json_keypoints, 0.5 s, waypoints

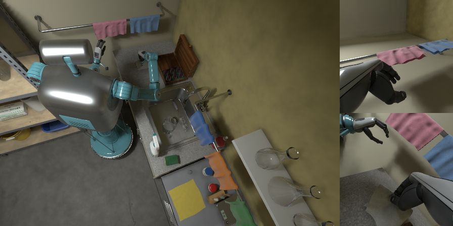R 507 -232 142, 14 13 -98, 72 66 19, 0, tips 16 44 122, 16 58 125, 5 55 124. L 527 74 201, 99 -10 -10, -10 -2 -99, 34, tips 15 -23 124, 21 -71 125, 4 -72 125. Base. Camera -442 -459 1278, 42 -7 -91, 16 -98 15
{"right": {"points": [490.4, -246.6, 260.2, 500.1, -238.2, 140.5, 514.5, -224.9, 144.2], "thumb": [16.3, 44.4, 121.5], "index": [16.3, 58.5, 125.2], "middle": [4.5, 55.1, 124.2]}, "left": {"points": [408.6, 85.4, 213.0, 524.8, 73.3, 174.7, 530.1, 74.2, 228.0], "thumb": [15.0, -22.7, 124.1], "index": [21.5, -71.0, 125.2], "middle": [4.0, -71.6, 125.5]}, "base": [0.0, 0.0, 0.000]}

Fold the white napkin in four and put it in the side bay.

{"right": {"points": [492.5, -246.5, 268.6, 503.4, -237.2, 149.1, 518.3, -224.3, 153.1], "thumb": [19.2, 66.0, 110.9], "index": [19.7, 36.9, 116.1], "middle": [5.0, 47.1, 120.1]}, "left": {"points": [408.8, 85.3, 212.1, 525.3, 73.3, 174.8, 530.2, 74.2, 227.4], "thumb": [15.1, -22.8, 124.1], "index": [21.4, -70.6, 125.2], "middle": [4.1, -71.2, 125.4]}}
